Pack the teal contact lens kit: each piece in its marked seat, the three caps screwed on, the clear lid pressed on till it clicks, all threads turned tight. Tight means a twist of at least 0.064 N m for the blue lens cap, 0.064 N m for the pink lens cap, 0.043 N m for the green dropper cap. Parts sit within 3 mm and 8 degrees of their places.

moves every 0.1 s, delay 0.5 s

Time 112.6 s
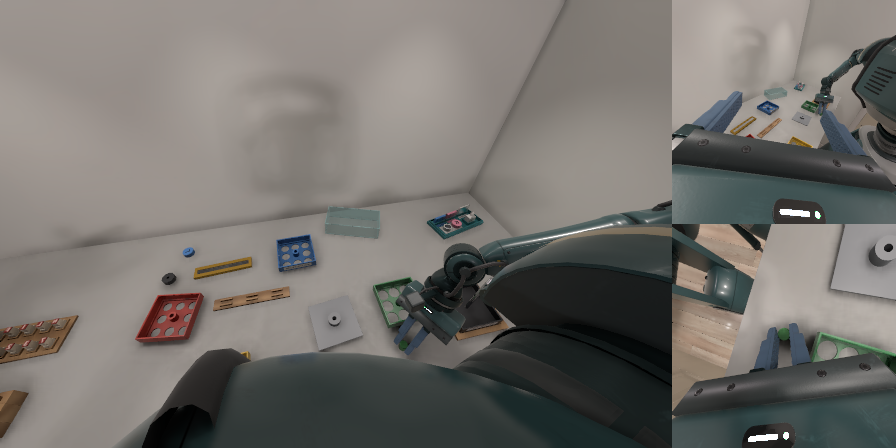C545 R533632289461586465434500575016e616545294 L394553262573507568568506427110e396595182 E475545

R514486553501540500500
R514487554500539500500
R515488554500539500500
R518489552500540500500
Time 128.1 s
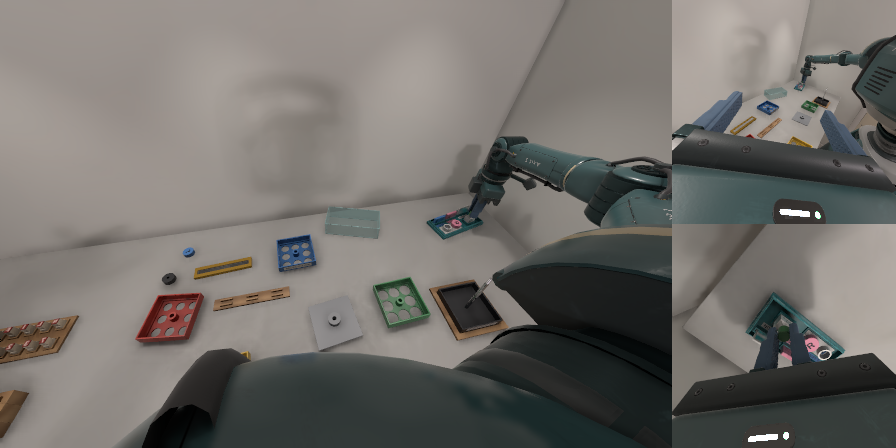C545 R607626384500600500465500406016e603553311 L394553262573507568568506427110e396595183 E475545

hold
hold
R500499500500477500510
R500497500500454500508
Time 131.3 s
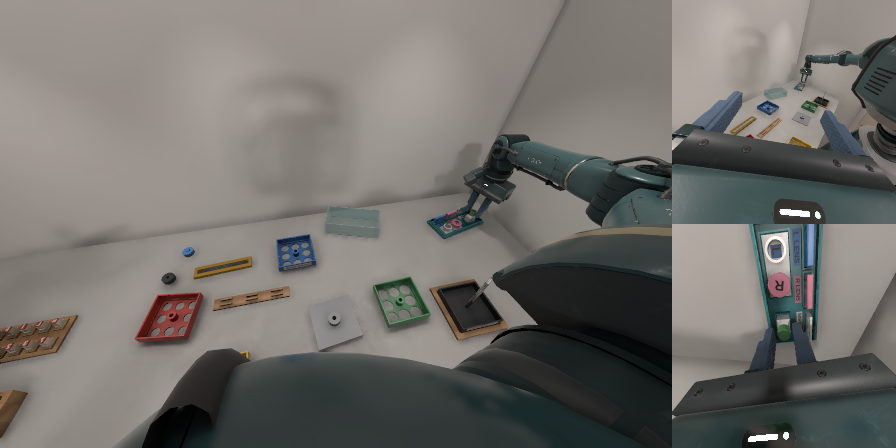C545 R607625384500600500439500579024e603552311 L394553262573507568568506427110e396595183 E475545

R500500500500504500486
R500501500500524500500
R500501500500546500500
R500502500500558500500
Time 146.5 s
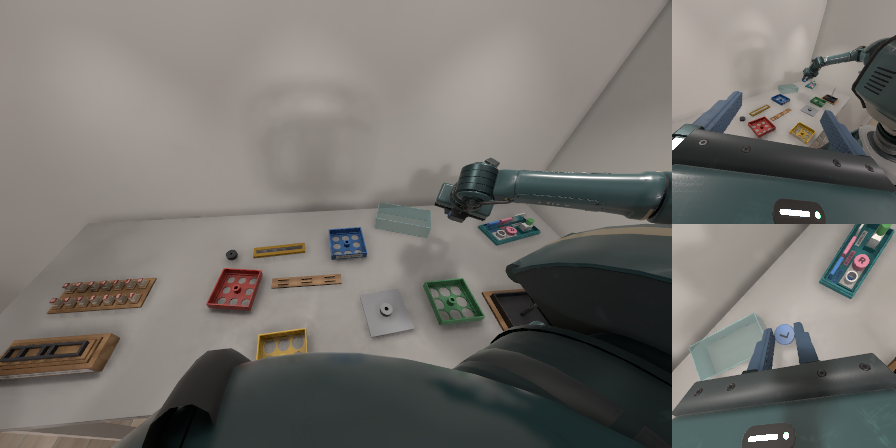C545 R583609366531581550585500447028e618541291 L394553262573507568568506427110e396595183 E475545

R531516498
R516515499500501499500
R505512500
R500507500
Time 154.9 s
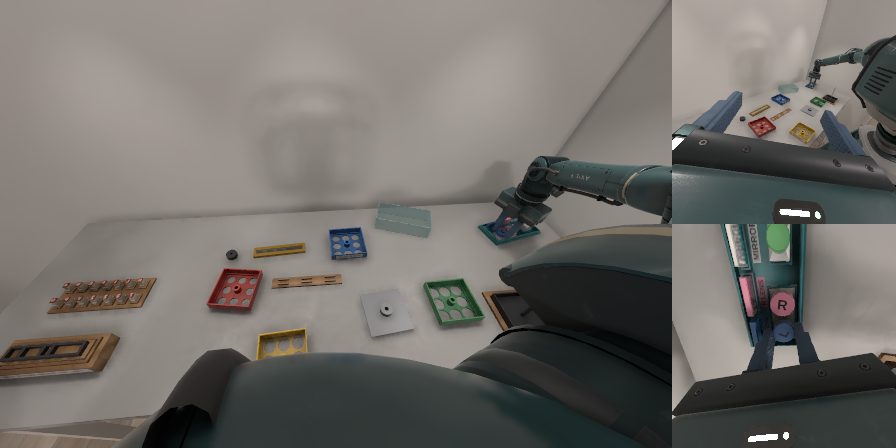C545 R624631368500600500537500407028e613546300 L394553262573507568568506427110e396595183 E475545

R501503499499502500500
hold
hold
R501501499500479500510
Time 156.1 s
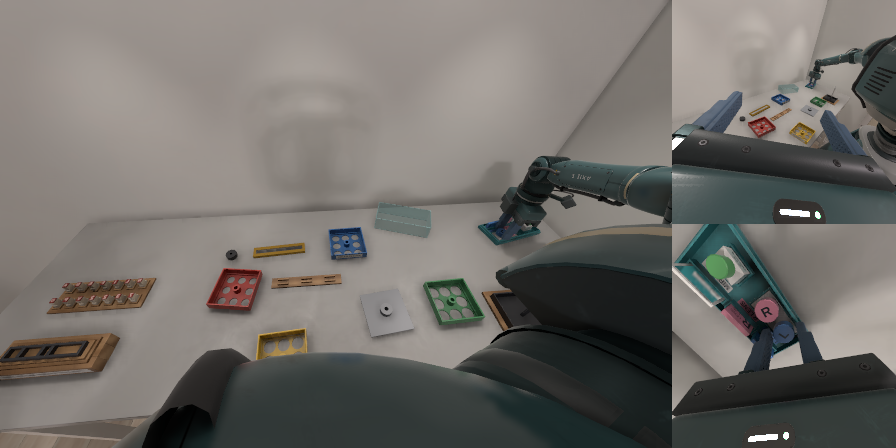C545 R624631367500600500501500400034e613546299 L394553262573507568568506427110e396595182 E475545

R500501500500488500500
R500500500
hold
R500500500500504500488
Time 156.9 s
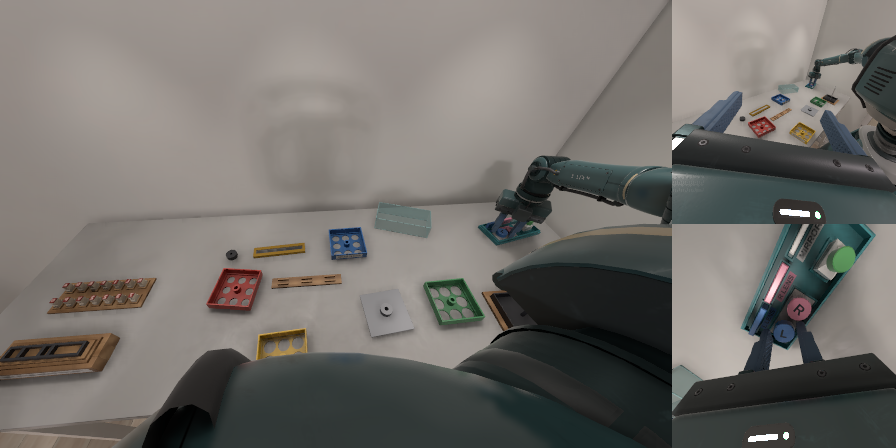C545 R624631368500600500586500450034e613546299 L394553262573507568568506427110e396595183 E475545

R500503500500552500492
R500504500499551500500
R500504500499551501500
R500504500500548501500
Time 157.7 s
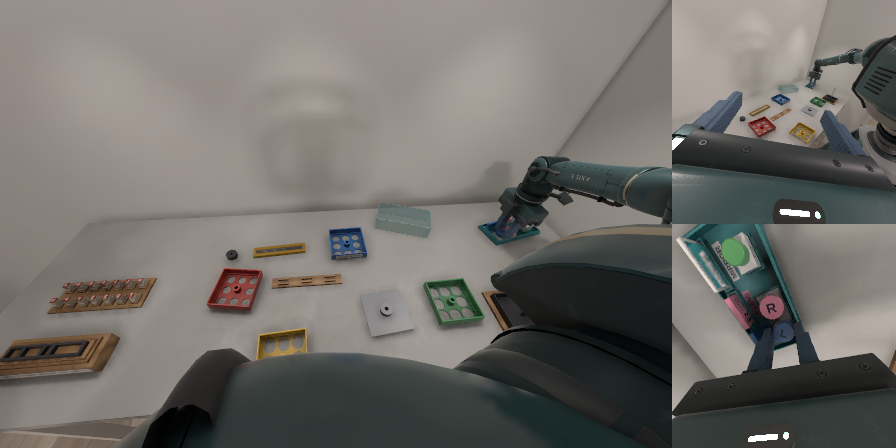C545 R624631368500600500500500400028e613546300 L394553262573507568568506427110e396595183 E475545

hold
R500501499500479500510
R500499499500458500505
R500498500500449500500
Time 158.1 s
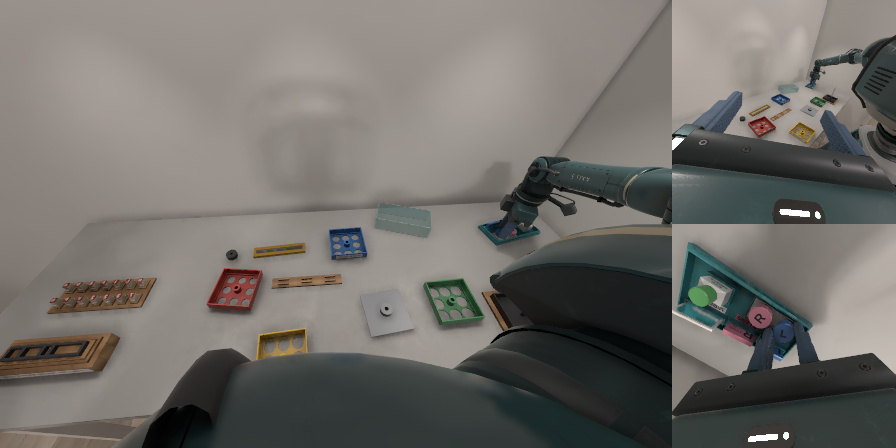C545 R624631368500600501455500411028e613546299 L394553262573507568568506427110e396595183 E475545

R500499500500448499500
R500500500500448499500
R500500500500448500500
R500500500500448500500
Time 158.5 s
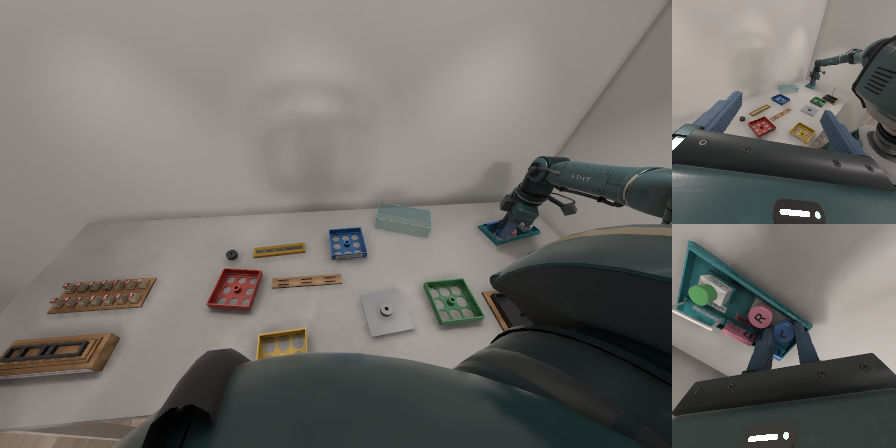C545 R624631368500600500457500410029e613546299 L394553262573507568568506427110e396595183 E475545

R500500501500452500500
R500500501500469500500
R500500500500488500500
hold
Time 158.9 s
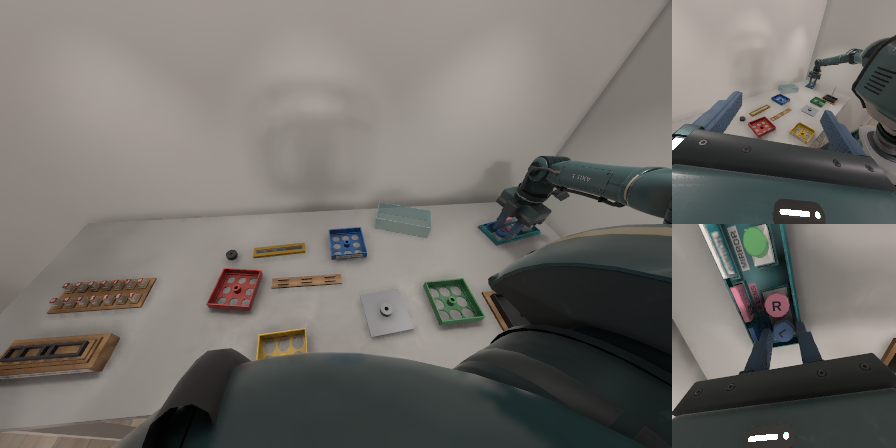C545 R624631367500600500538500407033e613546299 L394553262573507568568506427110e396595183 E475545

hold
R500501500500521500489
R500502500500542500500
R500502500500551500500
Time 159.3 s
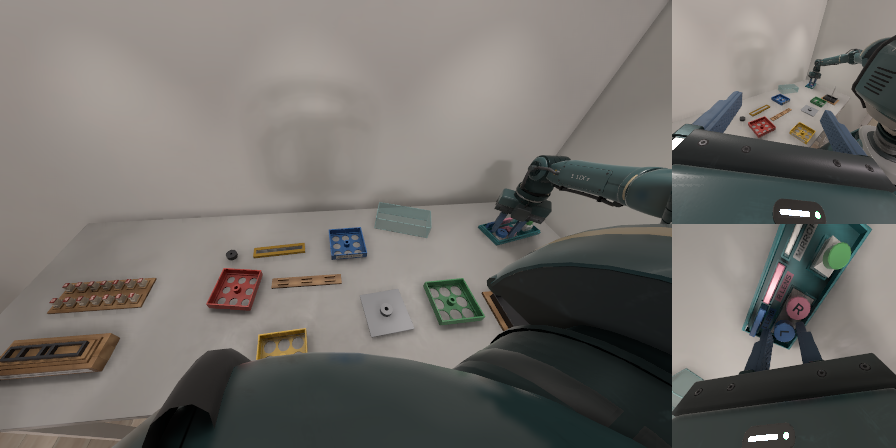C545 R624631368500600500585500448033e613547299 L394553262573507568568506427110e396595182 E475545

R500503500500552500500
R500503500500552500500
R500503500500552501493
R500503500499551501500
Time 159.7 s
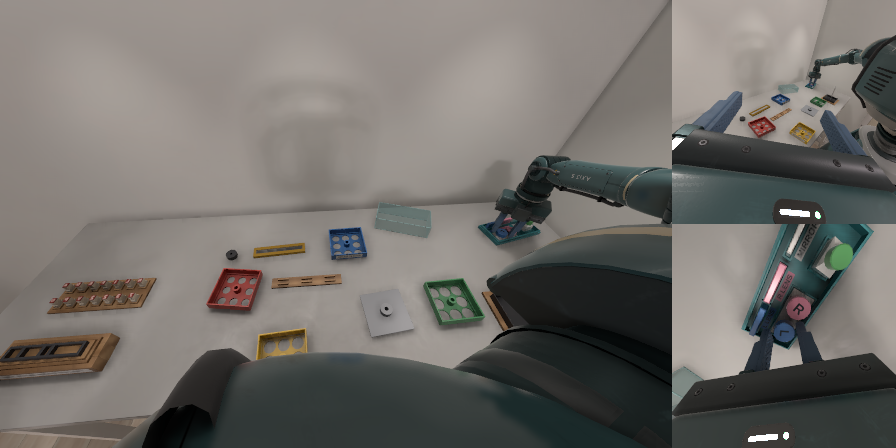C545 R624631368500600500580500441032e613547299 L394553262573507568568506427110e396595183 E475545

R500503500499548501500
R500503500499531500500
R500503499500512500500
R500503499500502500500
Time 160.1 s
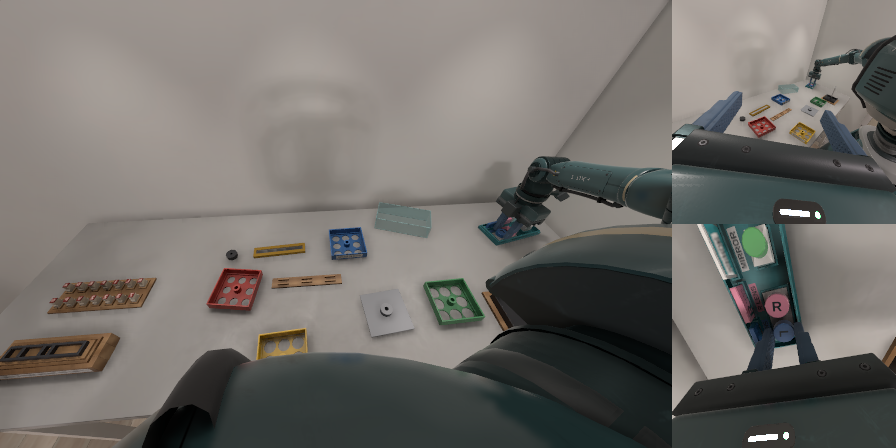C545 R624631368500600501518500402028e613547299 L394553262573507568568506427110e396595183 E475545

hold
R500503499499496500510
R500501500499479500506
R500499500500460500500
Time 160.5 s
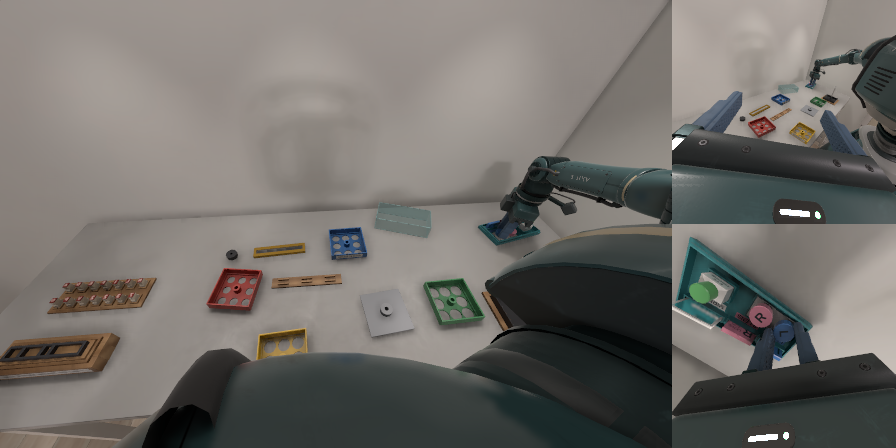C545 R624631368500600500457500410028e613547299 L394553262573507568568506427110e396595183 E475545

R500497500500450500500
R500498500500448499500
R500500500500448499500
R500500500500448500500
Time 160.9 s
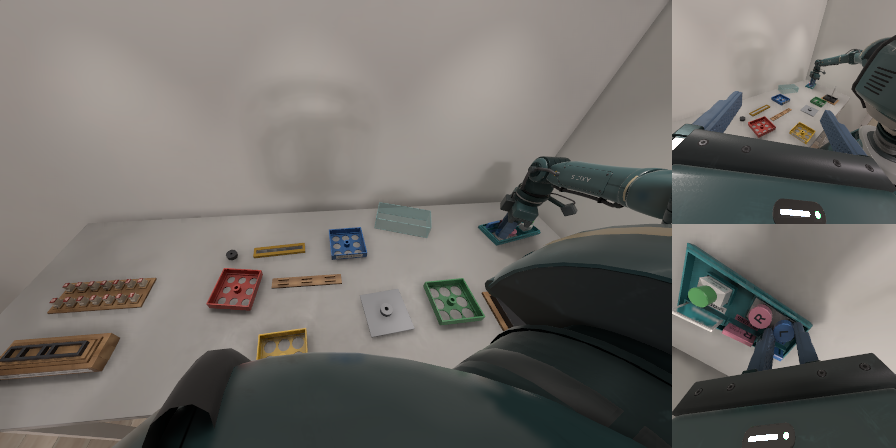C545 R624631368500600500456500410030e613547299 L394553262573507568568506427110e396595183 E475545

R500500500500448500500
R500500500501452500500
R500500500501469500500
hold
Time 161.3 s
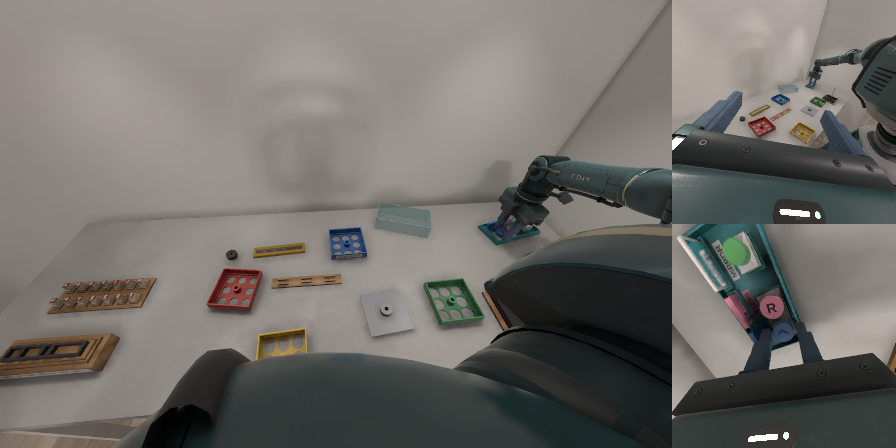C545 R624631368500600500520500402034e613547299 L394553262573507568568506427110e396595183 E475545

hold
hold
R500500500499521500488
R500501500499542500500
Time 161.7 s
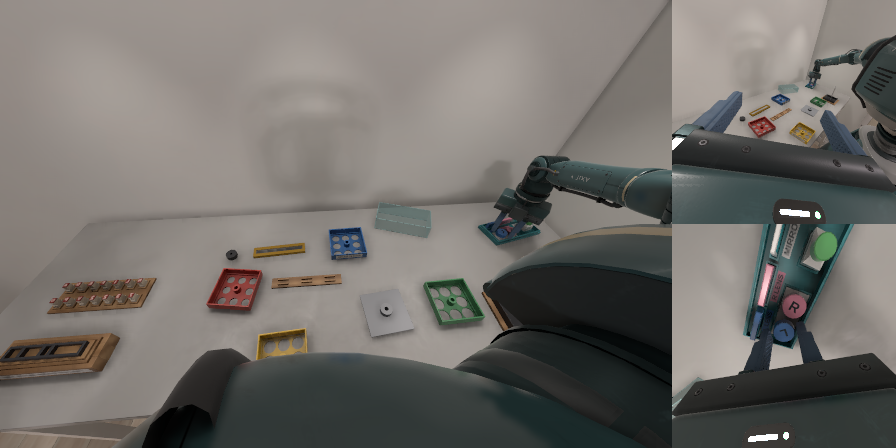C545 R624631367500600500580500441034e613547299 L394553262573507568568506427110e396595182 E475545

R500502500500551500500
R500503500500551500500
R500504500500551501492
R500504500500552501500
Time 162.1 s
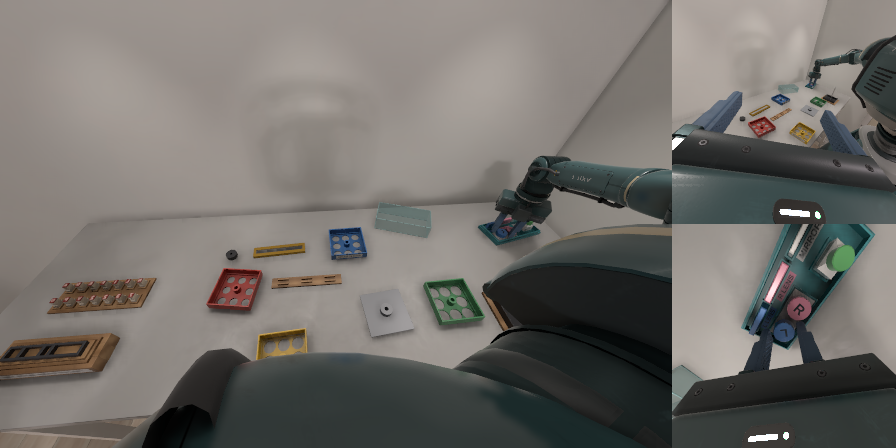C545 R624631368500600500586500449034e613547299 L394553262573507568568506427110e396595182 E475545

R500504500500552500500
R500504500499548500500
R500504500499531500500
hold
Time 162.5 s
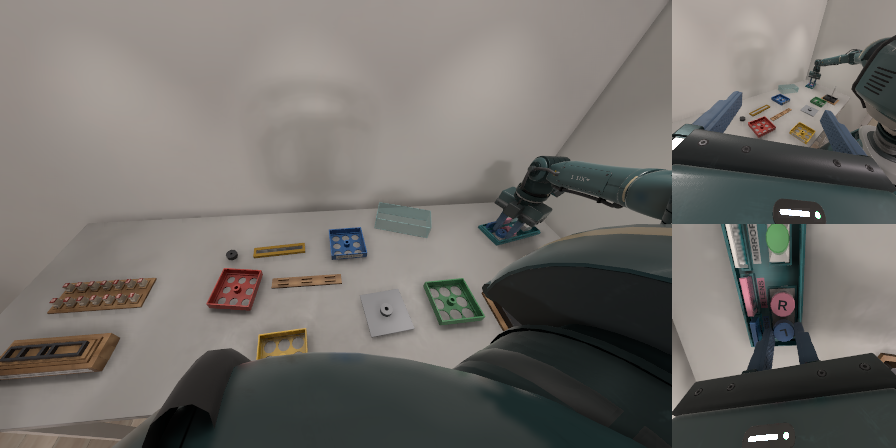C545 R624631368500600500537500407028e613547299 L394553262573507568568506427110e396595183 E475545

hold
hold
R500501499500479500510
R500500499500458500505
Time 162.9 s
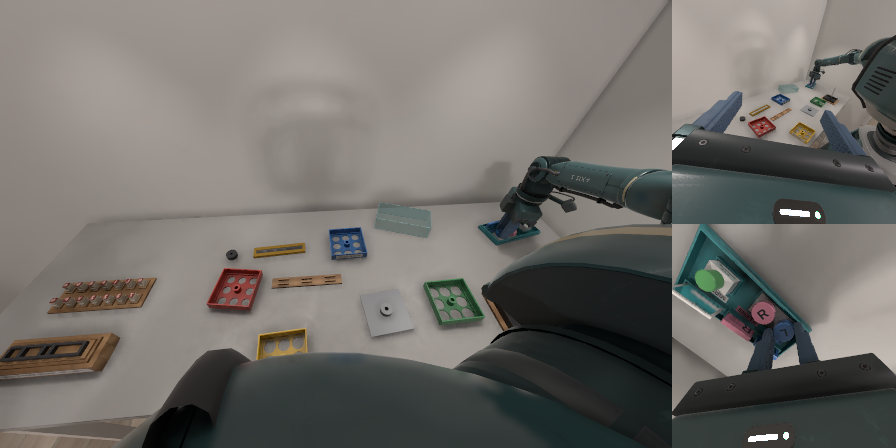C545 R624631368500600500465500406028e613547299 L394553262573507568568506427110e396595183 E475545

R500499500500449500500
R500498500500448500500
R500499500500448500500
R500500500500448500500
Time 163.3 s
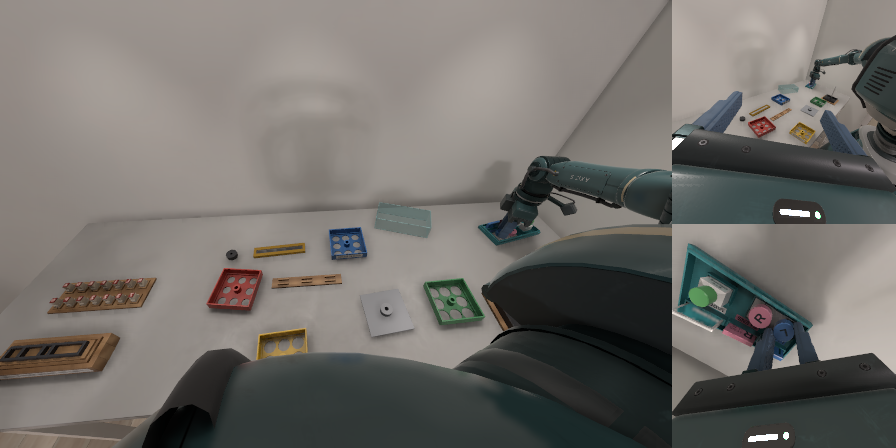C545 R624631368500600500455500411028e613548299 L394553262573507568568506427110e396595183 E475545

R500500500500448500500
R500500500501451500500
R500500500501469500500
hold
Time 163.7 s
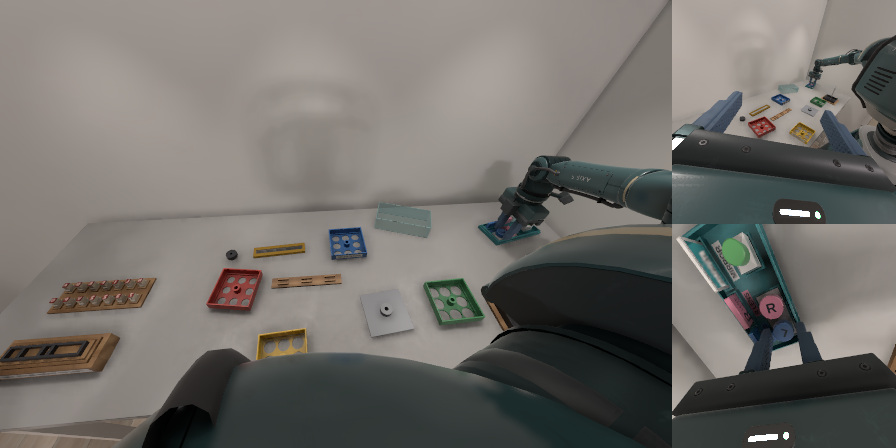C545 R624631367500600500519500402033e613547299 L394553262573507568568506427110e396595183 E475545

hold
R500500500500500500500
hold
R500500500500503500489
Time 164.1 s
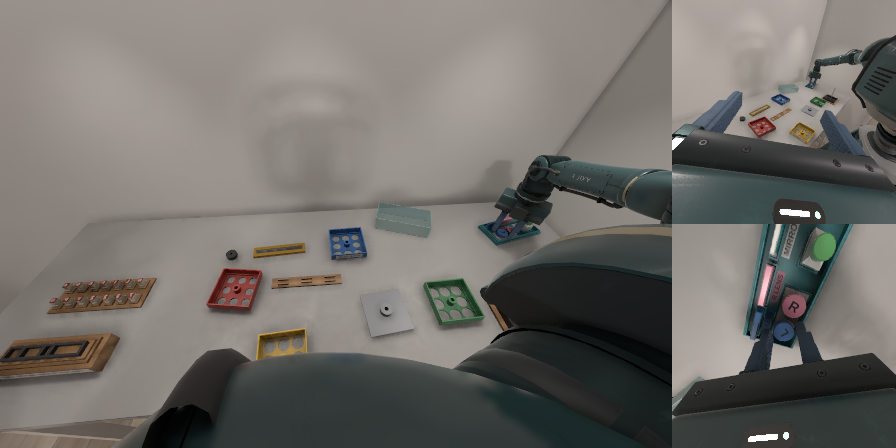C545 R624631367500600500580500441033e613547299 L394553262573507568568506427110e396595182 E475545

R500501500500521500500
R500501500500540500500
R500502500499550500500
R500503500499552500493
R500504500500552500500
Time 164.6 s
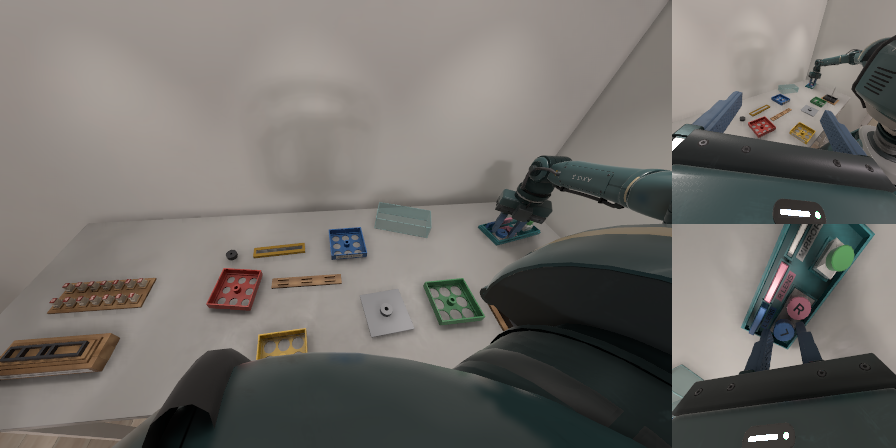C545 R624631367500600500586500449033e613547298 L394553262573507568568506427110e396595183 E475545

R500504500500551500500
R500504500499551501500
R500504500499548501500
R500504499500531500500
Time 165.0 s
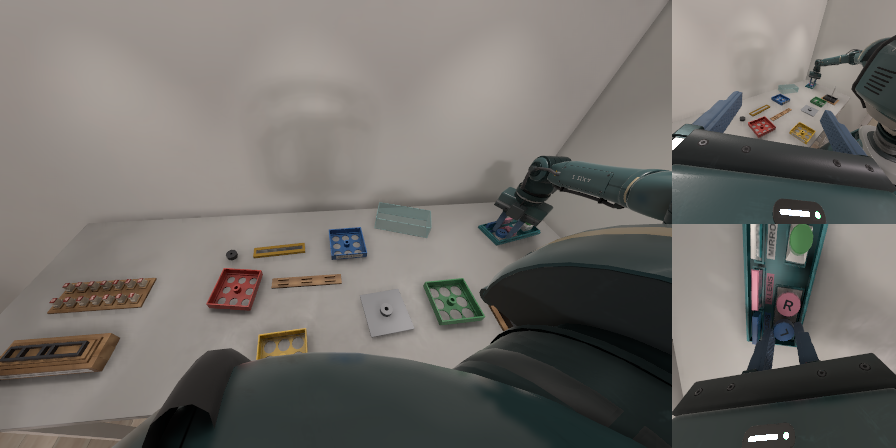C545 R624631368500600500561500421028e613548299 L394553262573507568568506427110e396595183 E475545

hold
R500504499499502500500
hold
hold
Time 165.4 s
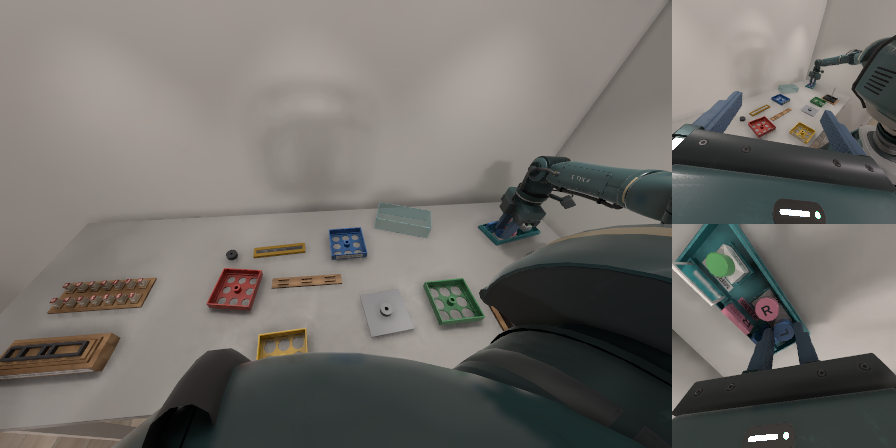C545 R624631368500600500481500402028e613548299 L394553262573507568568506427110e396595183 E475545

R500502499500479500510
R500500499500458500506
R500499500500448500500
R500498500500448499500
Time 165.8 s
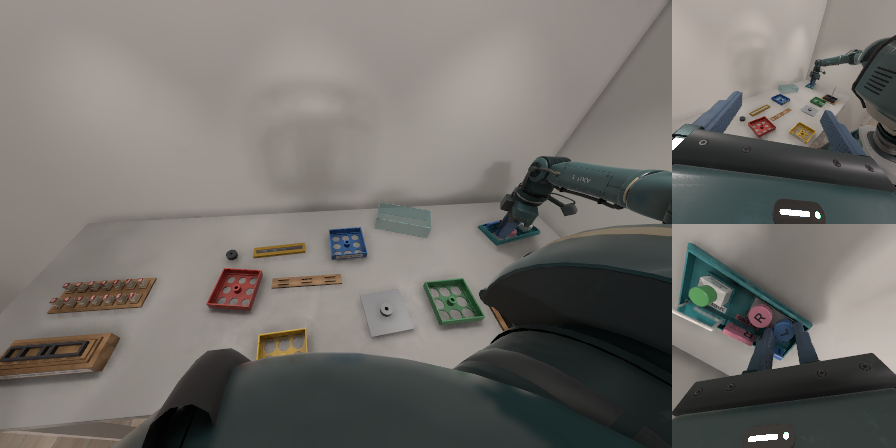C545 R624631368500600501455501411028e614548299 L394553262573507568568506427110e396595183 E475545

R500499500500448499500
R500500500500448500500
R500500500500448500500
R500500500500452500500
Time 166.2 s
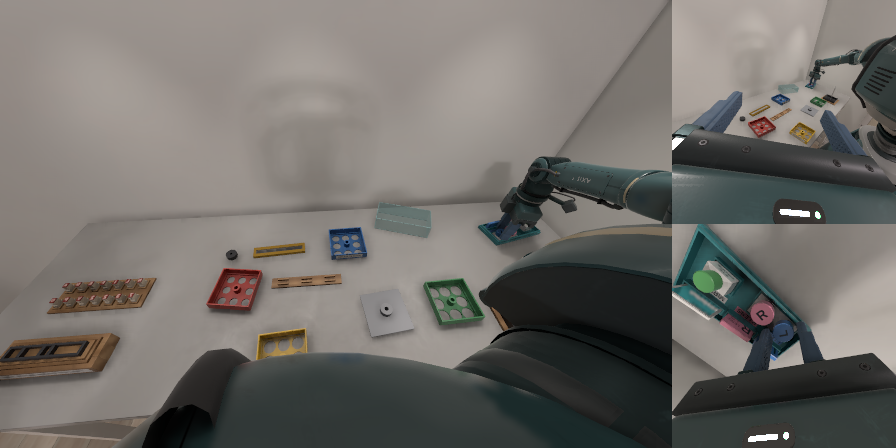C545 R624631367500600500472500404035e614548298 L394553262573507568568506427110e396595183 E475545

R500500500500469499500
R500500500500488500500
R500500500500498500500
hold
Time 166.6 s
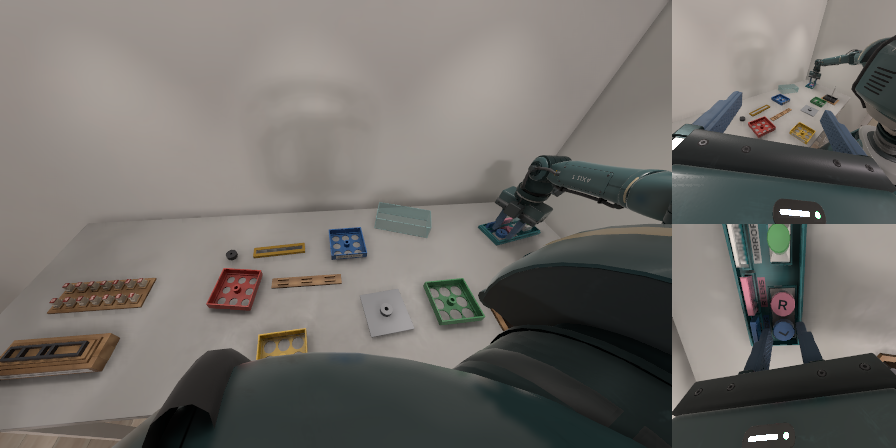C545 R624631368500600500554500416034e613548298 L394553262573507568568506427110e396595183 E475545

R500501500500503500488
R500501500500521500500
R500501500500540500500
R500502500500550500500
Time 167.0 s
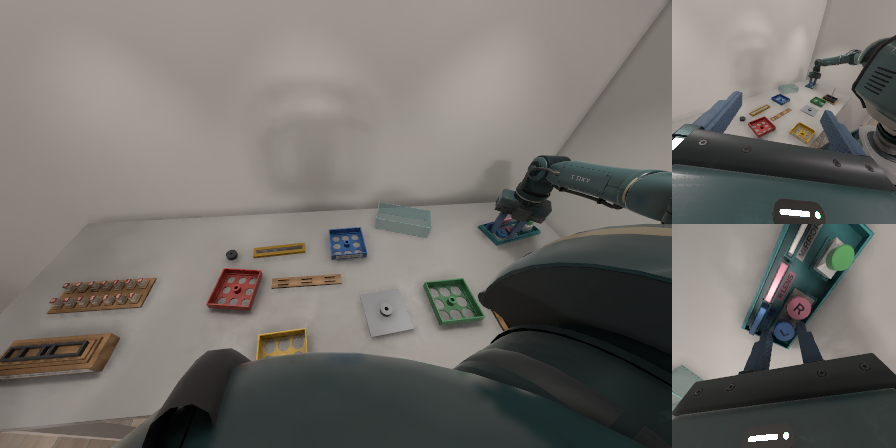C545 R624631367500600500586500449034e613548298 L394553262573507568568506427110e396595183 E475545

R500503500500551500500
R500503500500552501493
R500503500500552501500
R500504500499552500500
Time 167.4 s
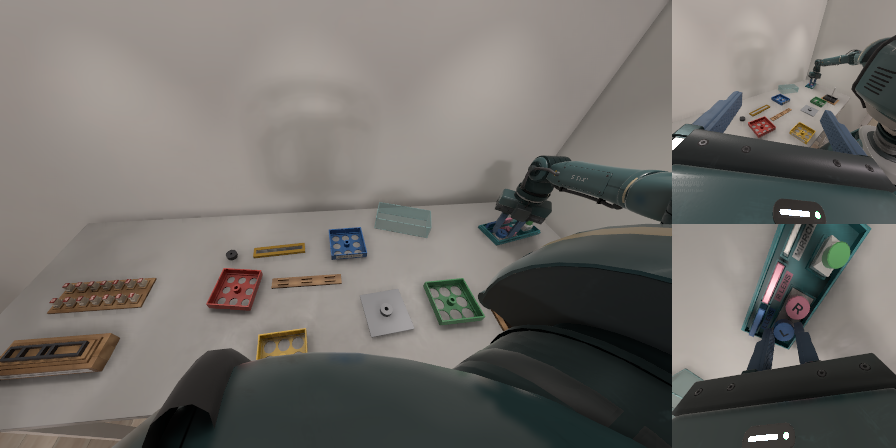C545 R624631367500600500580500439029e613548298 L394553262573507568568506427110e396595183 E475545

R500503500499548500500
R500503500500531500500
hold
hold
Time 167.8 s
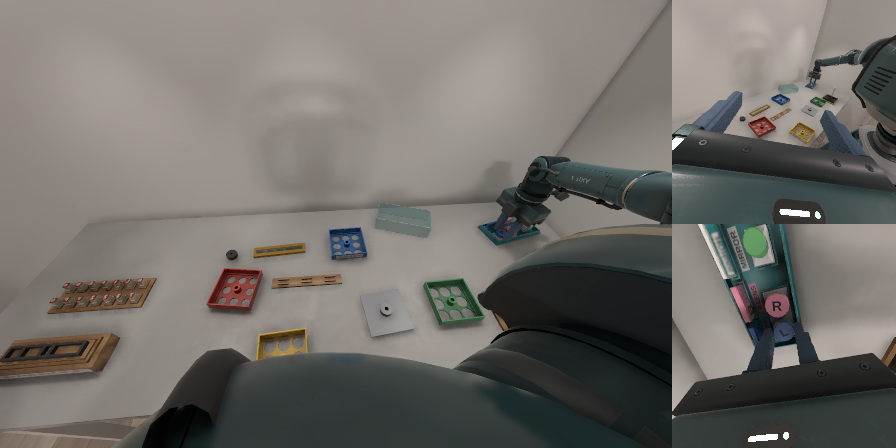C545 R624631368500600500519500402028e614548299 L394553262573507568568506427110e396595183 E475545

hold
R500501499500479500510
R500499499500458500506
R500498500500449500500
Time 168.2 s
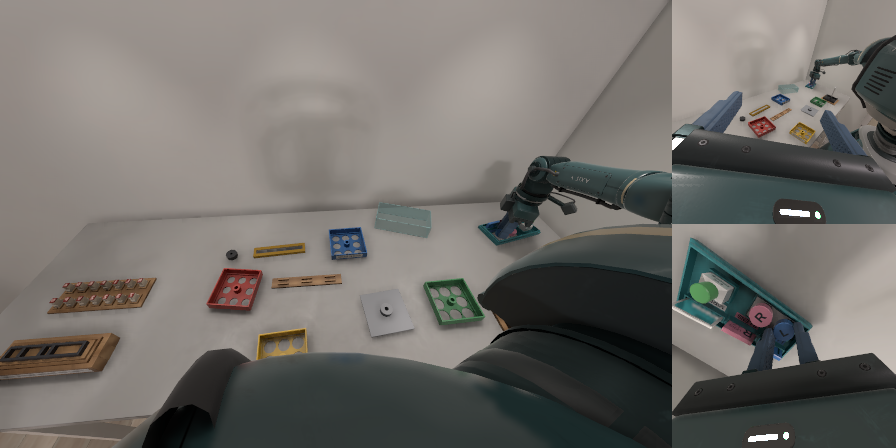C545 R624631368500600500456500410028e613548299 L394553262573507568568506427110e396595183 E475545

R500498500500448500500
R500500500500448499500
R500500500500448499500
R500500500500448500500
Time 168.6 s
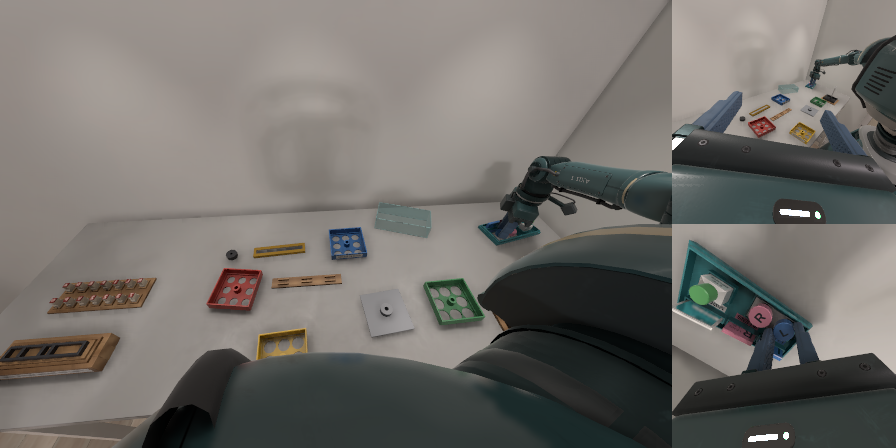C545 R624631368500600500464500407033e614548298 L394553262573507568568506427110e396595183 E475545

R500500500500452500500
R500501500500469500500
hold
hold
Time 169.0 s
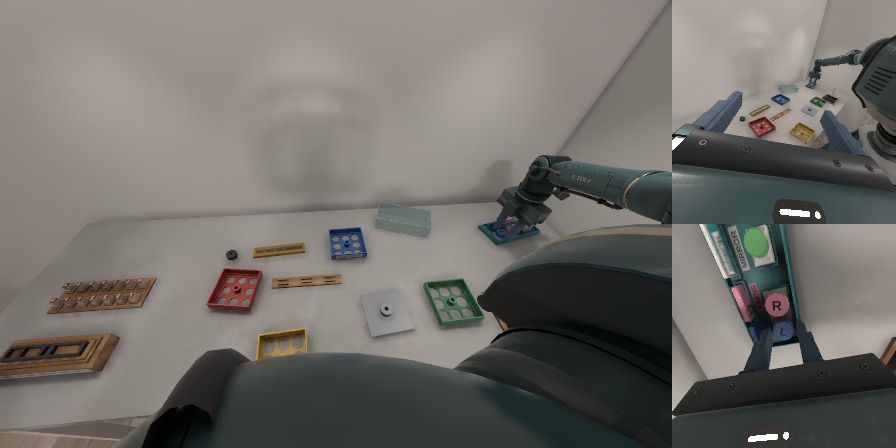C545 R624631367500600500538500407034e614548298 L394553262573507568568506427110e396595183 E475545

hold
R500500500500517500488
R500501500500534500500
R500502500500542500500
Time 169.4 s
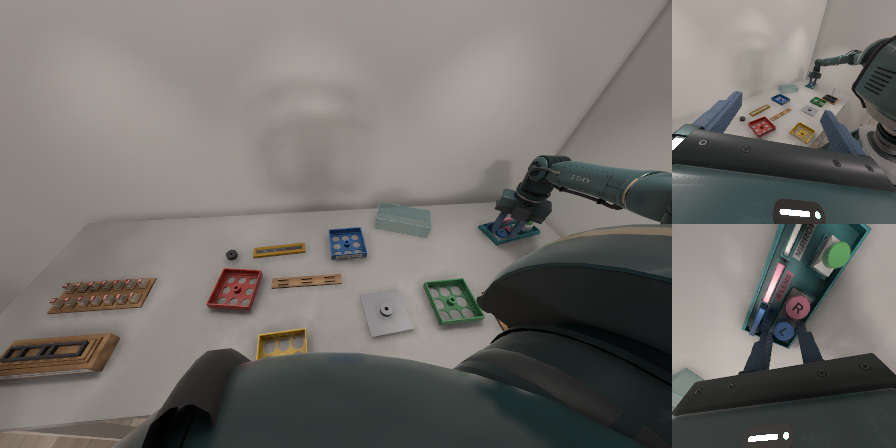C545 R624631367500600500585500448034e613548298 L394553262573507568568506427110e396595183 E475545

R500502500500543500500
R500503500500543500500
R500503500500542500493
R500503500500539501500
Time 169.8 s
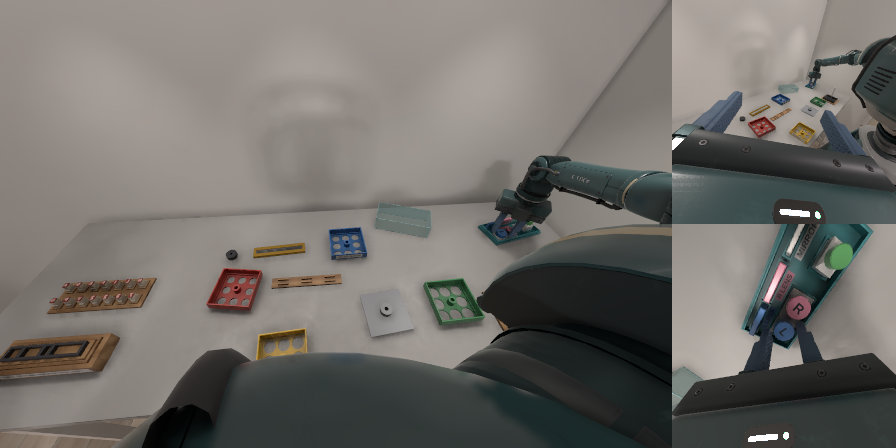C545 R624631367500600500581500442030e613548298 L394553262573507568568506427110e396595183 E475545

R500503500500535501500
R500503500499533500500
R500503500499530500500
R500503499500520500500
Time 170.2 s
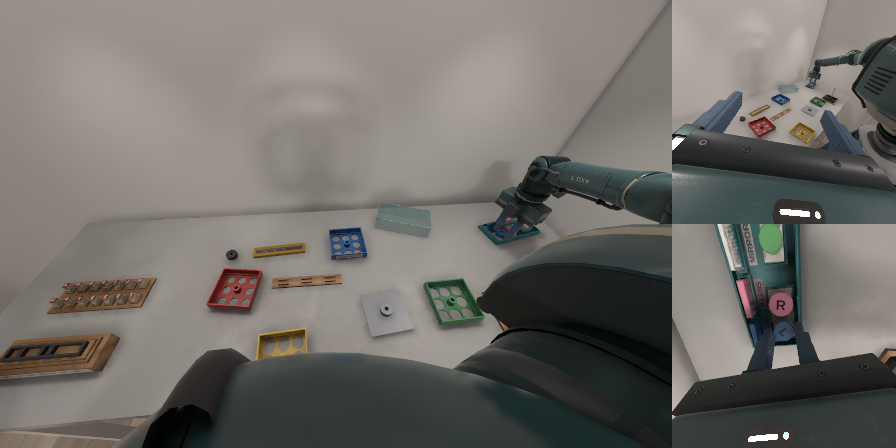C545 R624631368500600500540500408028e614548298 L394553262573507568568506427110e396595183 E475545

hold
R501503499
hold
R501503499499500500500
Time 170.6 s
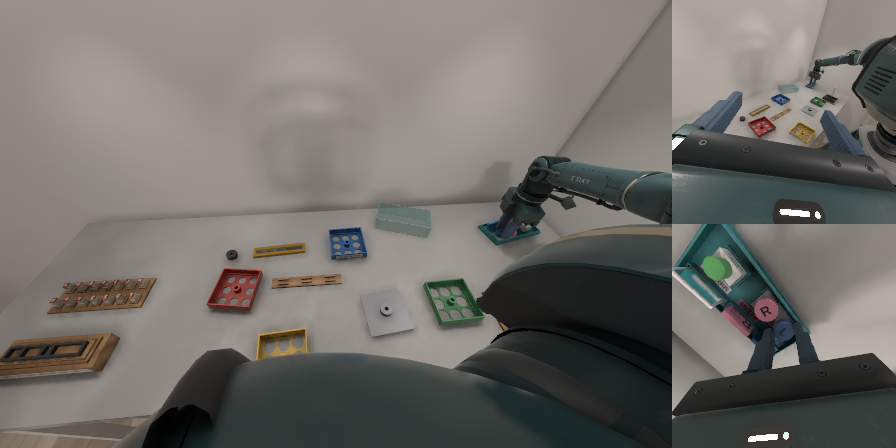C545 R624631368500600500481500402028e613549298 L394553262573507568568506427110e396595183 E475545

hold
hold
R501501499499500500510
R501500499499500500506
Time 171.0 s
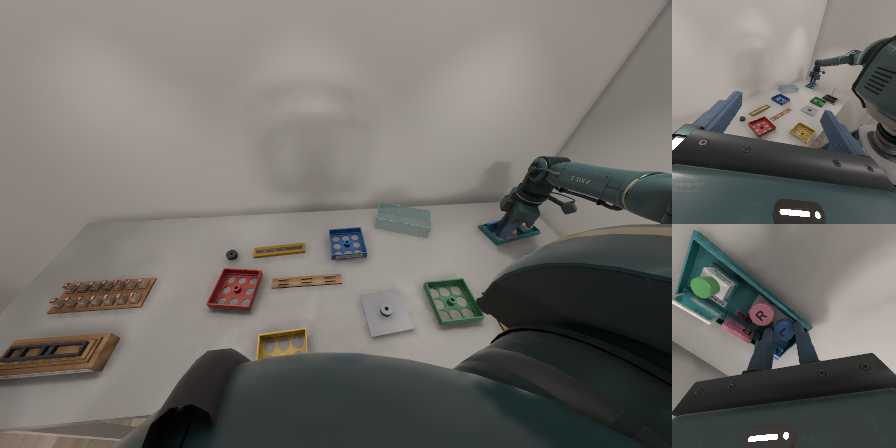C545 R624631368500600501464501407028e614548298 L394553262573507568568506427110e396595183 E475545

hold
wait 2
R500499500
hold
hold
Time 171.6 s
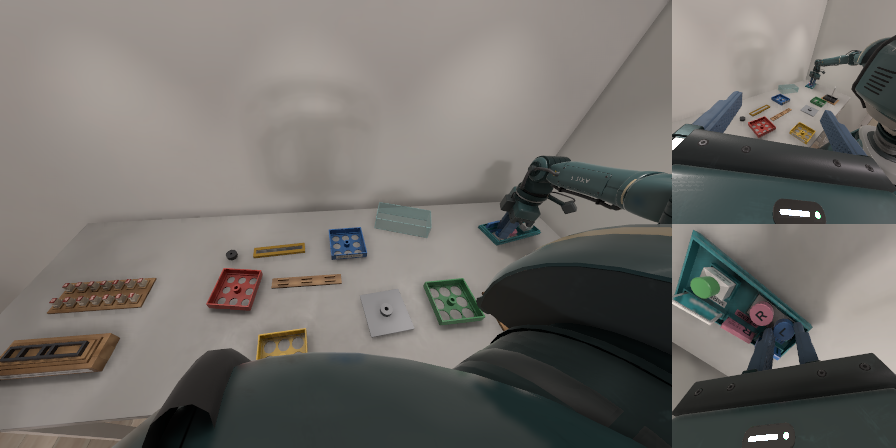C545 R624631368500600500464500407028e613549298 L394553262573507568568506427110e396595182 E475545

hold
R498492500
R496485501500497499500
R490483502500485497500
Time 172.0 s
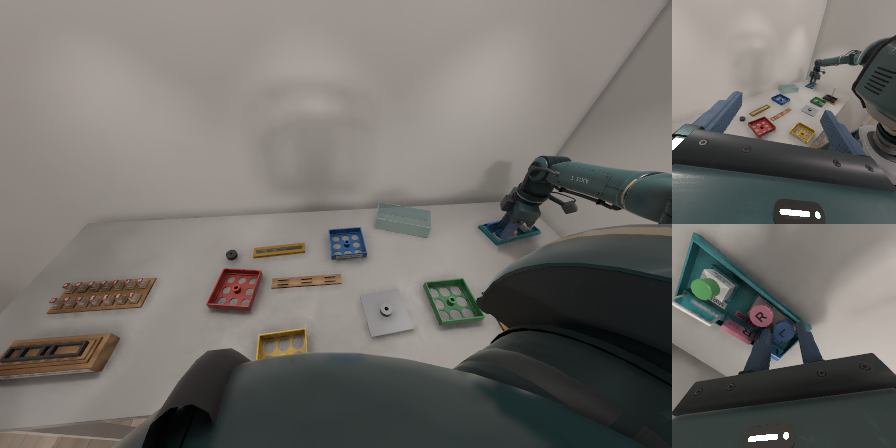C545 R624631367500600500464500407034e613549298 L394553262573507568568506427110e396595182 E475545

R484487503499472495500
R480490504499464493500
R478491504500461493500
R477491505501461493500
